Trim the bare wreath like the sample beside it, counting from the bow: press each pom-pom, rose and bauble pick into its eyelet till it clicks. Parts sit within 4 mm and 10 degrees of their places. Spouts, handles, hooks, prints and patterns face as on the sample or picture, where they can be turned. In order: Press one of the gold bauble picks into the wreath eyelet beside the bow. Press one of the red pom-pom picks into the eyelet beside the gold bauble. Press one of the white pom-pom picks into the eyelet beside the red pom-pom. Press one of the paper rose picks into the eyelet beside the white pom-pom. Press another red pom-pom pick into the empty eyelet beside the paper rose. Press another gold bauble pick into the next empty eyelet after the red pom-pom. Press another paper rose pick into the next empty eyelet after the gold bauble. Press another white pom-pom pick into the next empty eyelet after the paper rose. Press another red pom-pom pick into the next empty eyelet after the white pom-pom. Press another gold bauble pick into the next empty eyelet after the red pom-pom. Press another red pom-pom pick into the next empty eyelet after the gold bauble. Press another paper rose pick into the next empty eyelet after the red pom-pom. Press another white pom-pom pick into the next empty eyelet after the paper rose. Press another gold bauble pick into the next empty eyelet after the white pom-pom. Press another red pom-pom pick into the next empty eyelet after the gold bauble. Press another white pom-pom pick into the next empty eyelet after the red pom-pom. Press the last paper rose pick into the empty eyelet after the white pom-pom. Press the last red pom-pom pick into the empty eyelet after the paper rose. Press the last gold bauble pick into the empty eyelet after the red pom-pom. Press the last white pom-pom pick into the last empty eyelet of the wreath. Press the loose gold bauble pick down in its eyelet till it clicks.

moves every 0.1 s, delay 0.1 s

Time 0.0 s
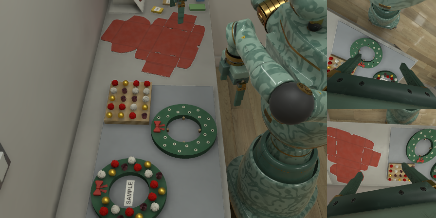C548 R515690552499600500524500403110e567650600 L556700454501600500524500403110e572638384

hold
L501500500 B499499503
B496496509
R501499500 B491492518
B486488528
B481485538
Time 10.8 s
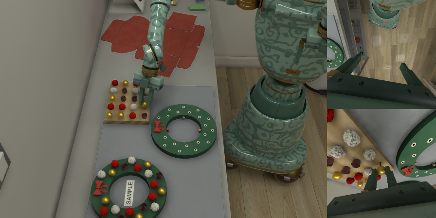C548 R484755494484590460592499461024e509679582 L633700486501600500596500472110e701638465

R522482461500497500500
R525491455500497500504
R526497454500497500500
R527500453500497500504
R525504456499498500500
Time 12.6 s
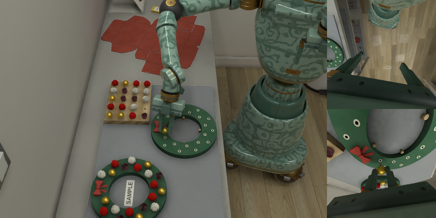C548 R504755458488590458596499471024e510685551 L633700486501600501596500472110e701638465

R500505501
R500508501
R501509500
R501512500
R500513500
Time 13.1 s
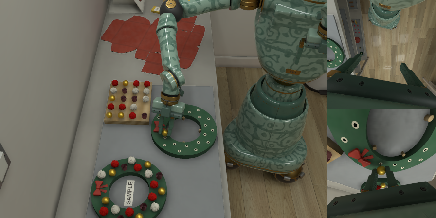C548 R504760458488590458596499471024e510687550 L633700486501600501596500472110e701638465

R500515501
R500515501
R500514501
R500515501
R500506502
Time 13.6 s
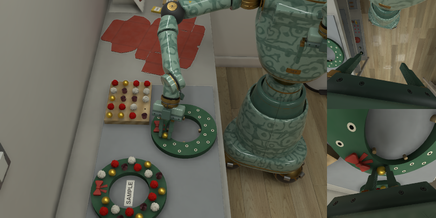C548 R504763458488589456596499471024e510688549 L633699487500600500596500472110e701638465

R500496502
R500494501
R500493501
hold
R501498500500500500500
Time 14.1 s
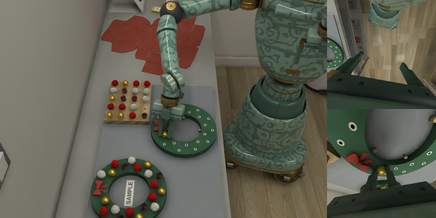C548 R504761459488590458596499471024e510688550 L633699486501600500596500472110e701638465

hold
hold
R500501501
R500503501500500500510
R500503500500500500507
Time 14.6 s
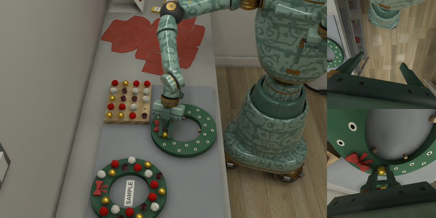C548 R504762458488590458596499471034e510688549 L633700486501600500596500472110e701638465

hold
hold
R500499501
R500492501
R500483502500501500506
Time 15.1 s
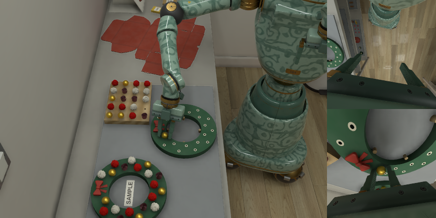C548 R504762458488590458596499471031e510688550 L633700486501600501596500472110e701638465

R498476509500503500500
R495474520500505500500
R490481536500506500500
R487491549500507500500
R485498555500507500500
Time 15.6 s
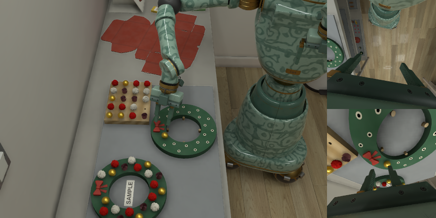C548 R500752472484590459593499463037e508683564 L633700486501600501596500472110e701638465

R485500556500507500500
R485500556500507499500
R485500557501507499500
R485500556501506500500e510490547
R485500555500506500500e514491546
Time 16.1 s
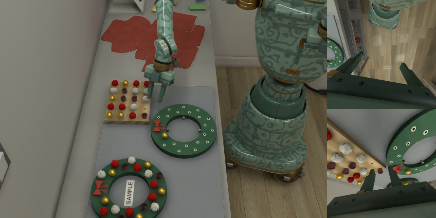C548 R492752502479590462587499451037e511677590 L633700486501600501596500472110e701638465

R486500554500507500500e517492544
R486499552500507500500
R488502544500506500500
R490505535501506500500
R494508523501506500500
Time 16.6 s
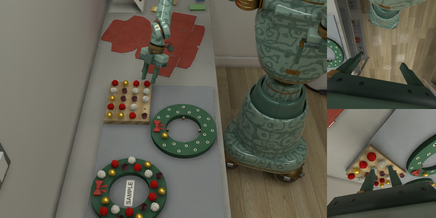C548 R486753526475590464581499441037e519673608 L633699486501600501596500472110e701638465

R496508514500505500500
R499506506
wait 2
R500499500
R500501500
R500509500
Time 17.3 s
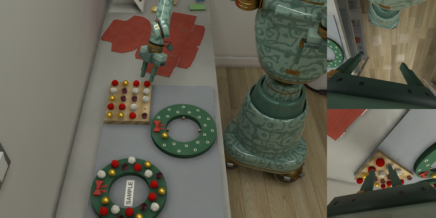C548 R484755530473590465578499438037e520672610 L633700486501600500596500472110e701638465

R500517500
R500518500
R500514501
hold
hold
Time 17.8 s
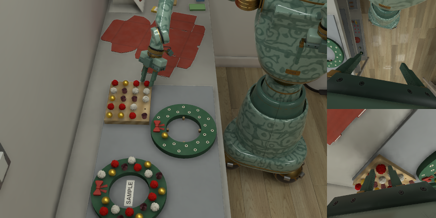C548 R484763530474590465578499438037e518674606 L633700486501600500596500472110e701638465

R500499500
R500500500500500500494
hold
R501499500500500500494
hold
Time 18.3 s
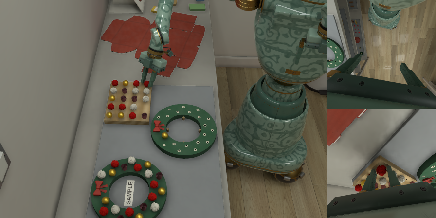C548 R484763530474590465578499438025e518674606 L633700486501600500596500472110e701638465

R500499500500500500494
hold
R500500500500500500494
hold
R500496500500500500494
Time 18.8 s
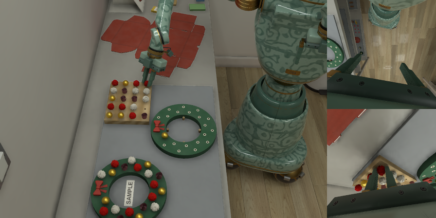C548 R484763529474590465578499438020e518674606 L633700486501600500596500472110e701638465

R500490500
R501482500500500500494e505500508
R501473498500499500500
R503470487
R507475471500499500504
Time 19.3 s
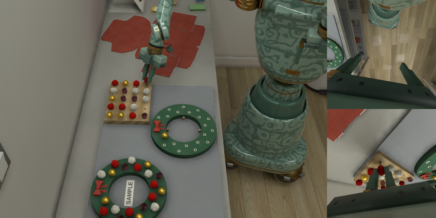C548 R484754529474590465579499438018e520672609 L633700486501600500596499472110e701638465

R510484458
R511493452500499500500
R511498451
R512499451500499500500
R512500451
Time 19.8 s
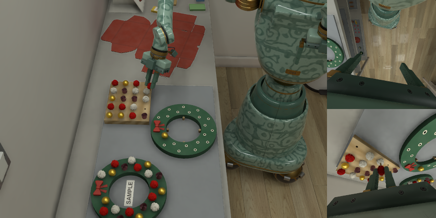C548 R490748506475590465580499440018e511677591 L633700486501600500596499472110e701638465

R512500451500499500500
R512499452
R512499452e495506455
R512499451499499501500e498505453
R511498450e501505453
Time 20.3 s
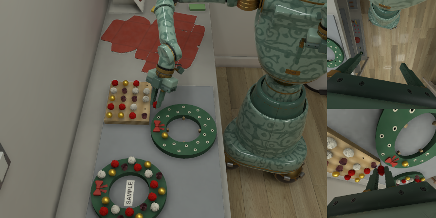C548 R496748480475590465580499441018e507681567 L633700486501600500596499472110e701638465

R512501452500499500500e505509453
R512501452e508507454
R511505457500499500500
R509510463
R506514475499499500500
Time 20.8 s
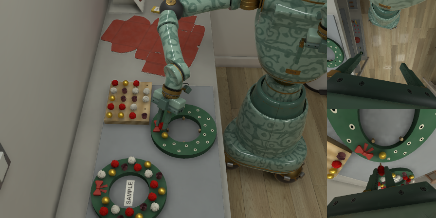C548 R502750455476591465581499442018e512685543 L633700486501600500596499472110e701638465

R503515487499499500500
R501511496
hold
hold
hold
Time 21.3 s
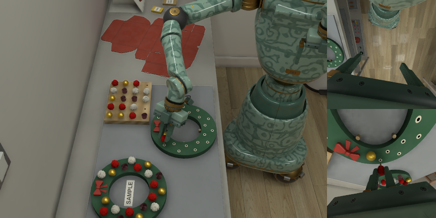C548 R503755450476590464582499443018e513688540 L633700486501600500596500472110e701638465

R501504500
R501508500
R500509500
R499509501
R500511501
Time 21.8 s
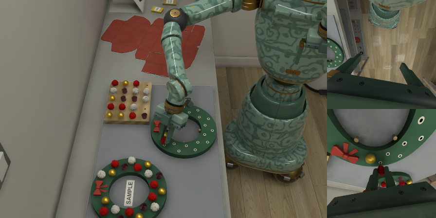C548 R503759449476590464582499443018e514689539 L633700486501600501596500472110e701638465

R501514500
R500515500
R500515501
R500515501
R500516501
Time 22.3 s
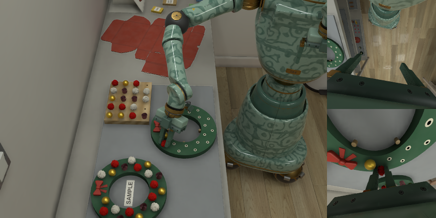C548 R503763449475590463582499443018e515692538 L633699487500600500596500472110e701638465

R500507501
R500497501
R500495501
hold
hold
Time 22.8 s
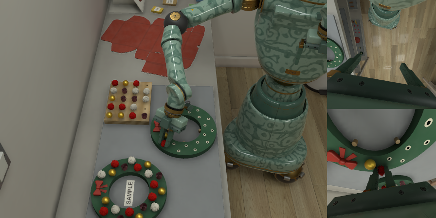C548 R503762449476590464582499443018e514691538 L633700486501600501596500472110e701638465

hold
hold
R500500500
R500502500500500500511
hold
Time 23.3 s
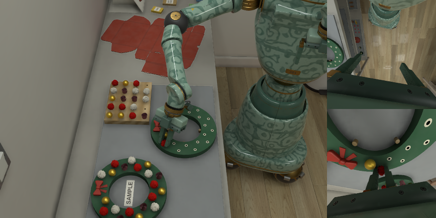C548 R503762449477590464582498443029e514691538 L633699486501600500596500472110e701638465

R501501501
hold
R500499501
R500491500
R500483502500500500508
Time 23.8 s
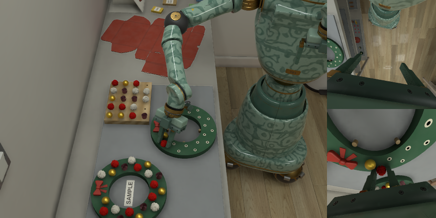C548 R503762449477590464582499443029e514691539 L633700486501600501596500472110e701638465

R498476509500501500500
R495474520500503500500
R490481534500504500500
R487492546500504500500
R485498552500503500500
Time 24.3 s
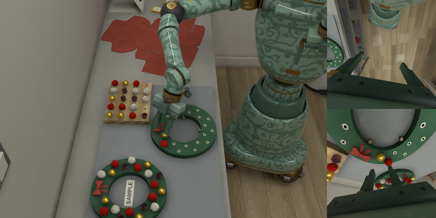C548 R499752462475590465579499439037e509686552 L633700486501600501596500472110e701638465

R485500554501503500500
R486501554501504500500
R486500554500504500500
R485500555500504500500
R485500553500504500500
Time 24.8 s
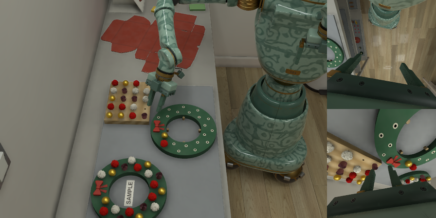C548 R492752490472590466575499434037e508680578 L633700486501600501596500472110e701638465

R486500553501503499500
R487500551501503499500e511490542
R488503544500504500500e511493535
R491505534500504500500
R493507524500503500500
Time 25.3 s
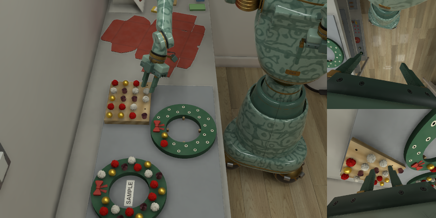C548 R485753514470590468571499429037e513675598 L633699486501600500596500472110e701638465

R496509515501502500500
hold
R500502502
hold
hold
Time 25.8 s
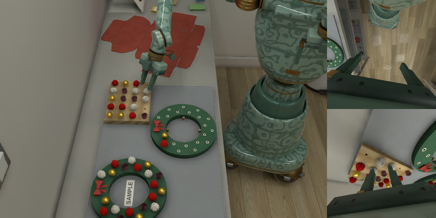C548 R484755518470590470569499428037e514675599 L633700486501600501596500472110e701638465

R500509500
R500518500
R500519500
R501513500
R501507501
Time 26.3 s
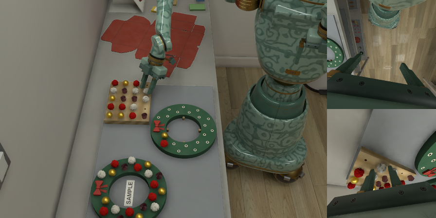C548 R484762518470590470569499428037e513676596 L633700486501600500596500472110e701638465

hold
hold
R500499500500500500494
hold
R500499500500500500494
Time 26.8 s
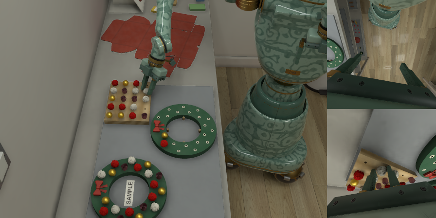C548 R484763518470590470569499428031e513676596 L633700486501600500596500472110e701638465

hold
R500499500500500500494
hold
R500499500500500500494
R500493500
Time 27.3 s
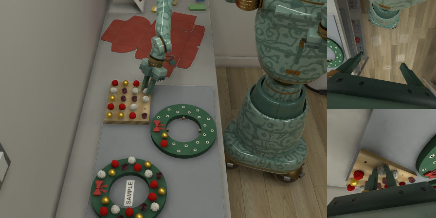C548 R484763518470590470569499428020e513676596 L633700486501600500596500472110e701638465

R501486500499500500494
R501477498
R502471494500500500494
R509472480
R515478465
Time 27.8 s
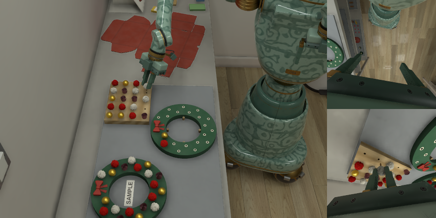C548 R486751515470590469569499428020e513674598 L633699487501600500596499472110e701638465

R519488455
R519496453500500500494
R520500452500500500494
R520500452
R520500454500500501494e496510453
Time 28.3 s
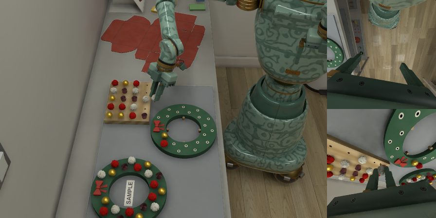C548 R496749490470591470569499428018e508681577 L633700486501600500596499472110e701638465

R521499454e498505454
R520499453e501505454
R520499452
R520500454
R520502456
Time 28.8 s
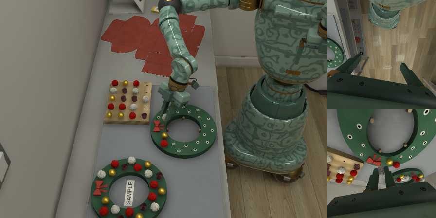C548 R506749465470591470569499428017e509684551 L633700486501600500596499472110e701638465

R517508462
R513513470
R508515482
R504513492
R501508498
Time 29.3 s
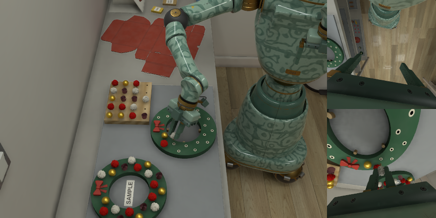C548 R512755451470590470569499428017e514689537 L633700486501600500596500472110e701638465

hold
hold
hold
R500503501
R500506501
R500509501
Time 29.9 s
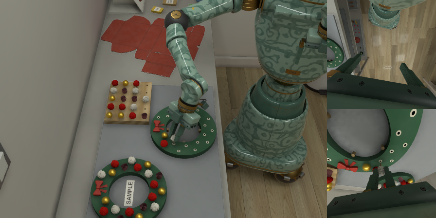C548 R512757451470590470569499428017e515690537 L633700486501600501596500472110e701638465

R500510501
R500512501
R500513501
R500514500
R500514501
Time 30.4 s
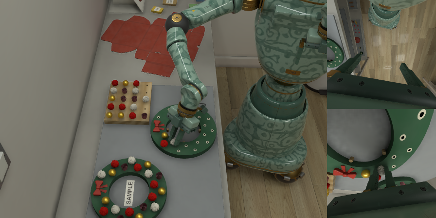C548 R512763451470590469569499428018e516692536 L633699486501600500596500472110e701638465

R500515501
R500516501
R500507501
R500497501
R500495501
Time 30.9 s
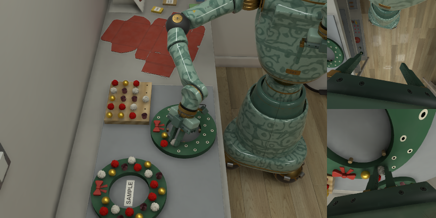C548 R512763451469590469569499428017e515693536 L633700486501600501596500472110e701638465

R500494501
hold
hold
hold
R500501500
R500504500500500500511
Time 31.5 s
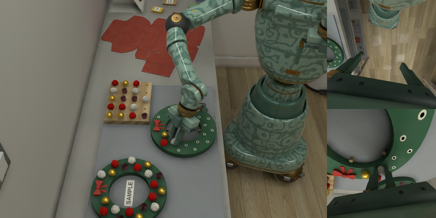C548 R512762451470590470569499428017e515692536 L633700486501600501596500472110e701638465

hold
hold
hold
R500499501
R500492501
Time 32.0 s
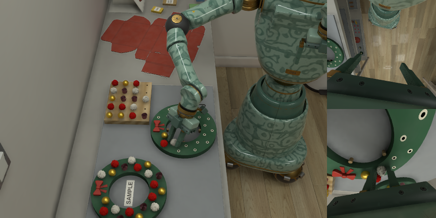C548 R512763451470590470569499428028e515693536 L633700486501600501596500472110e701638465

R499483501500500500508e497489503
R495476507500498500500
R489474516500496500500
R481481528500495500500
R474491537500495500500
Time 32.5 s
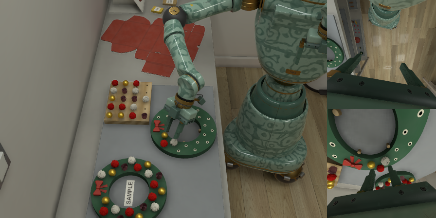C548 R508753458471590468573499431036e511687545 L633700486501600501596500472110e701638465

R470498542500496500500
R469499543500496500500
R469500543500495500500
R470500542500495500500
R470499543500495500500
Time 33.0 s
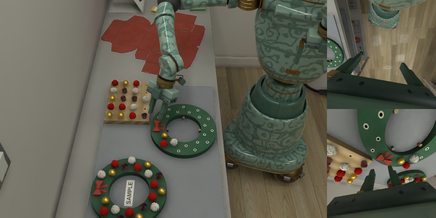C548 R492752480474590465578499438036e508683569 L633700486501600501596500472110e701638465

R470499543500495500500
R470499542500495500500
R470500542501495500500
R475502536500495500500
R479505529500496500500
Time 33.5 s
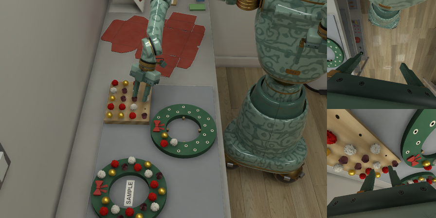C548 R476752501477590463584499445036e510678586 L633700486501600501596500472110e701638465

R486507519500496500500
R492508511500497500500
R497506506
hold
hold
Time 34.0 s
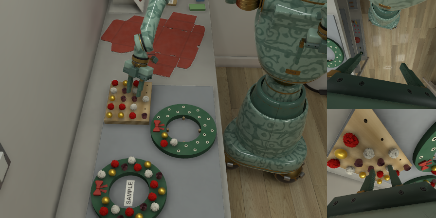C548 R472756507478590462586499449036e510677589 L633700486501600500596500472110e701638465

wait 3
R501499499
hold
hold
R500500500
hold
R500501500
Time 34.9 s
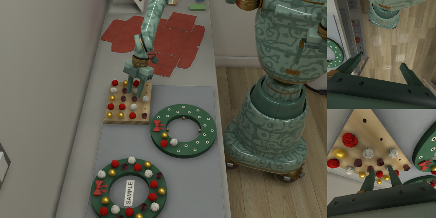C548 R472756506478590462586499449036e510677589 L633700486501600500596500472110e701638465

R500509501
R500518501
R501519501
R501513500
R500506500
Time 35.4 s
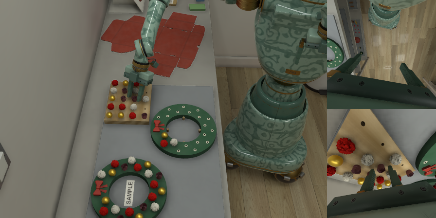C548 R472763506478590462586499449036e510679586 L633700486501600501596500472110e701638465

R500502501
hold
R500499501501500500494
hold
R501499500500500500494
